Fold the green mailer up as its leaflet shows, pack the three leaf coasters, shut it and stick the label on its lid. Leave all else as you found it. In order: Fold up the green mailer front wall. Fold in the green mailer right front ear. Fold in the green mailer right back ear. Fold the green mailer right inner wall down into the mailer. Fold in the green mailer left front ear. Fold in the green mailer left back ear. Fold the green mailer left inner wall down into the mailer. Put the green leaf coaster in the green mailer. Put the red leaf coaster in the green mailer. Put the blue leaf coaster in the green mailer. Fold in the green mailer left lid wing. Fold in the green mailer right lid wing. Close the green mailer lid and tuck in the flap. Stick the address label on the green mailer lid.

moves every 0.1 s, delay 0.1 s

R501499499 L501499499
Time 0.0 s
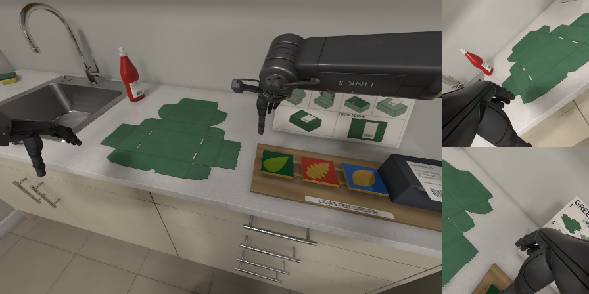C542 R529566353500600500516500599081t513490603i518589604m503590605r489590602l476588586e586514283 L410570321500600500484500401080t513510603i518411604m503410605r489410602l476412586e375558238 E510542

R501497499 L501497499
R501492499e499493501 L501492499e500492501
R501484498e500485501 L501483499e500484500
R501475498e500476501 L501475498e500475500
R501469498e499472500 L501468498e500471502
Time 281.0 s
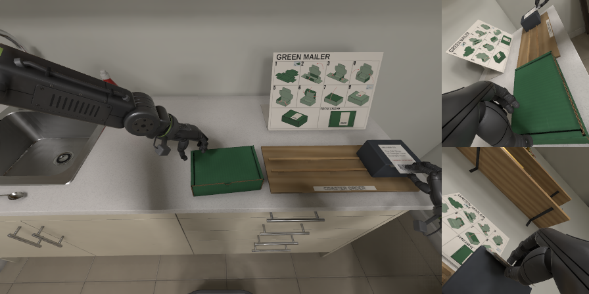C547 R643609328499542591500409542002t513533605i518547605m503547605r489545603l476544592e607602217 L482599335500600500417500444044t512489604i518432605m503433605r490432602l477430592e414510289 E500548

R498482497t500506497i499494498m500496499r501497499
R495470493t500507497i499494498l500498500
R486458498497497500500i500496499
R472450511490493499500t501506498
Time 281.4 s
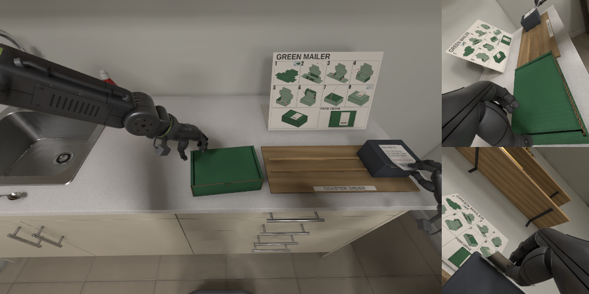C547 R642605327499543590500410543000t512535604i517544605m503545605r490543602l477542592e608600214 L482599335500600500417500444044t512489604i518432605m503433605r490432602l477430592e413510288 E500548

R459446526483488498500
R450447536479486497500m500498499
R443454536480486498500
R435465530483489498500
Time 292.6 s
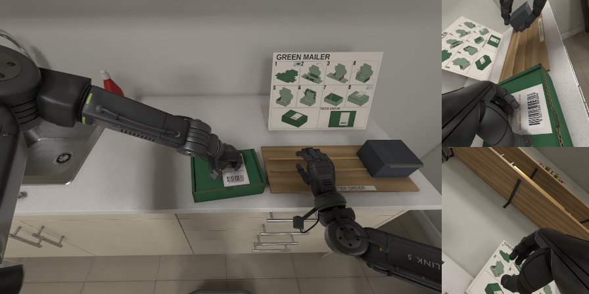C547 R556596327489547588495412546024t513521604i517557605m504558605r490558602l477560592e626576241 L507611328497600498418496442043t512489604i517432605m503433605r490432602l477430592e425529303 E500548

L500494488i501501500e502492498
L502495481e501495499
L501502482e501502501
L500510487m500501500e501509503
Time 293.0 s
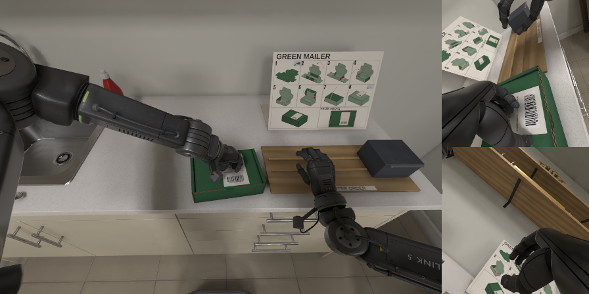C547 R556596326489547588495412546024t513521604i517557605m504558605r490558602l477560592e626576241 L507610324496600497418495442044t512489604i518433605m503432606r490432602l477430592e425527302 E500548

L499511494
L499506498
L499500499
L498494503i500499500
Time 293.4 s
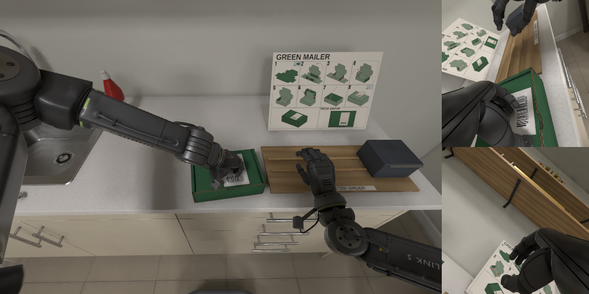C547 R556596327489547588495412546024t513521604i517557605m504558605r490558602l477560592e626576241 L508612322496600498418496442044t512489604i518433605m503432605r490432602l477430592e425529303 E500548

L496493519m501500501
L494494538
L492496553e503503502
L492498555e505512505
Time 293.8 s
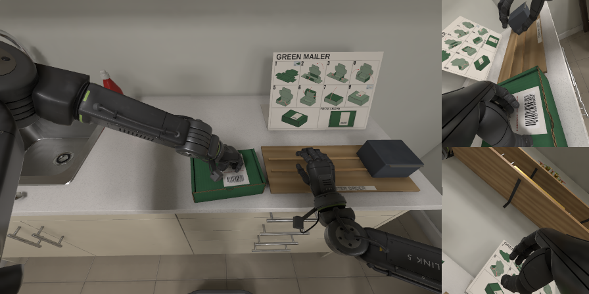C547 R556596326489547588495412546024t513521604i517557605m504558605r490558602l477560592e625576241 L507610328495600497418494443044t512489604i518432605m504432606r490432602l477430592e426527302 E500548

L494505541
L496510523
L498510508
L497507501m499498500
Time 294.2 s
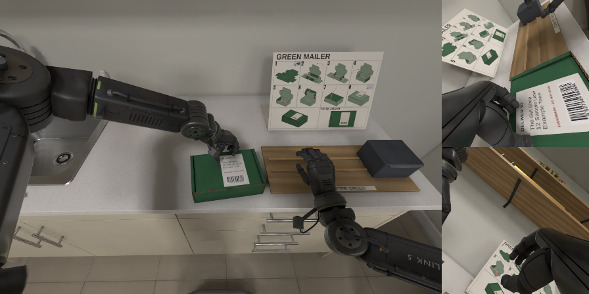C547 R556596326489547588495412546024t513521604i517557605m504558605r490558602l477560592e626576241 L505611343496600497418495443042t512489604i518433605m504435605r490432602l477430592e427531304 E500548

L497502500
L495495500m499497501
L483480495500498500500i499499501m499497501
L469466487502497498500
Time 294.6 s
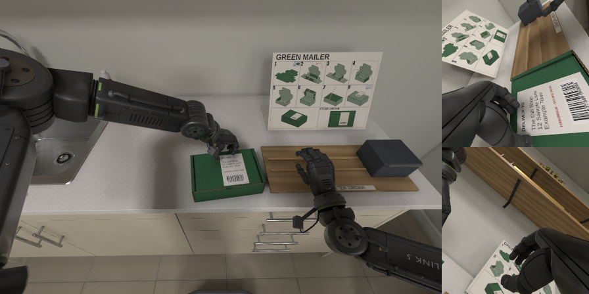C547 R556597327489547588495412546024t513521604i517557605m504558605r490558602l477560592e625576241 L504610343496600497418495443044t512489604i518432605m503432605r490432602l477430592e425530303 E500548

L454462478504496496500m501500500e449477470
L445468472505495494500m501501500e436490462
L440475470505495493500e430504455
L439478471505495493500e428514447
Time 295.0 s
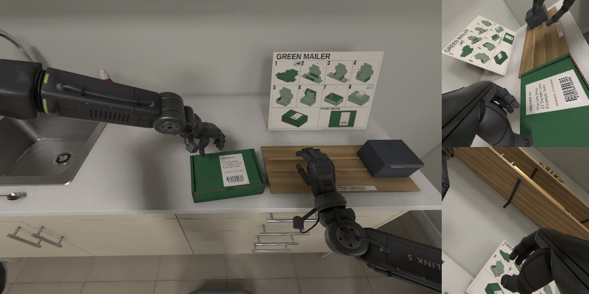C547 R556596326489547588495411546024t513521604i517557605m504558605r490558602l477560592e626576241 L490599337501600502421502439044t512489604i517432606m504432606r490432602l477430592e405526291 E500548

L438479471505494493500e430523438
L442480472505494494500e439526435
L459486479503496496500e459519451
L479492488e482509475
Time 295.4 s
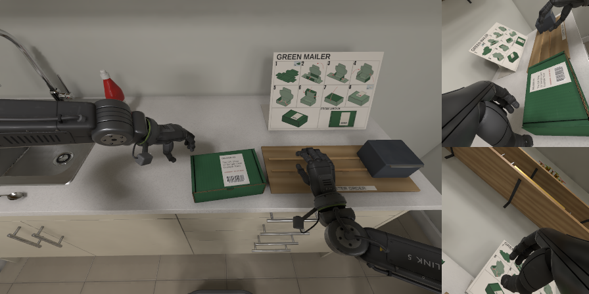C547 R556596326489547588494412546024t513521604i517557605m504558605r490558602l477560592e626576241 L472593329509599508425512434044t512489604i517432606m504432606r490432602l477430592e388531275 E500548

Le494502492
L500500499
hold
hold
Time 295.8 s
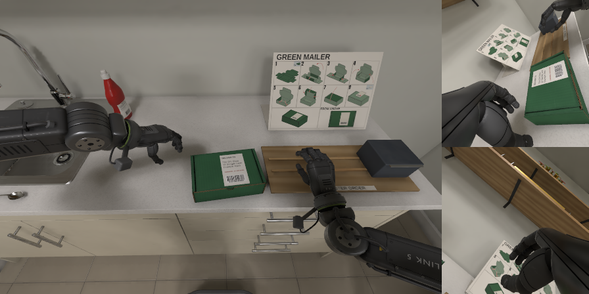C547 R556596327489547588495412546024t513521604i517557605m504558605r490558602l477560592e626576241 L467591327510599509427514433044t512489604i517432606m504432606r490432602l477430592e383534269 E500548

hold
hold
R499499497 L500499497
L500498497
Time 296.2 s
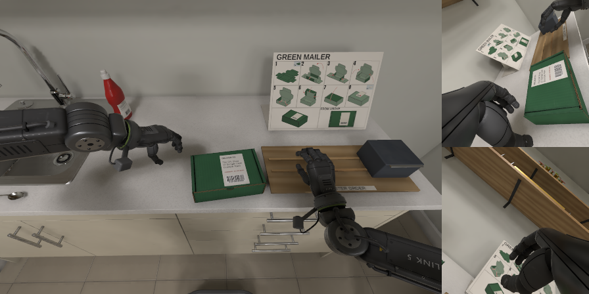C547 R556596327489547588494412546024t513521604i517557605m504558605r490558602l477560592e626576241 L467591327510599509427513433044t512489604i517432606m504432606r490432602l477430592e383534269 E500548

hold
hold
hold
hold
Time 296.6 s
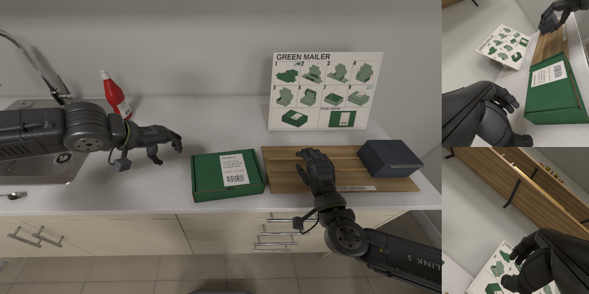C547 R556596326489547588494412546024t513521604i517557605m504558605r490558602l477560592e626576241 L467590326510599509427513433044t512489604i517432606m504432606r490432602l477430592e383534268 E500548

hold
hold
hold
hold
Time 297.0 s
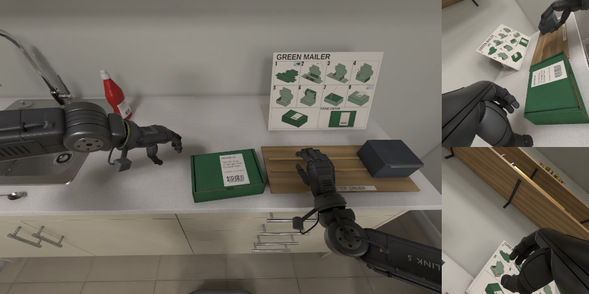C547 R556596326489547588494412546024t513521604i517557605m504558605r490558602l477560592e626576241 L467590326510599509427513433044t512489604i517432606m504432606r490432602l477430592e383534268 E500548

hold
hold
hold
hold
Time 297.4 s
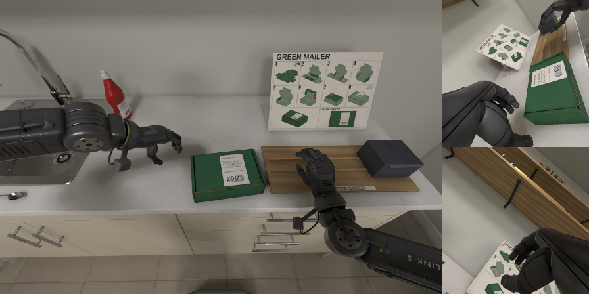C547 R556596326489547588494412546024t513521604i517557605m504558605r490558602l477560592e626576241 L467590326510599509427513433044t512489604i517432606m504432606r490432602l477430592e383534268 E500548

done
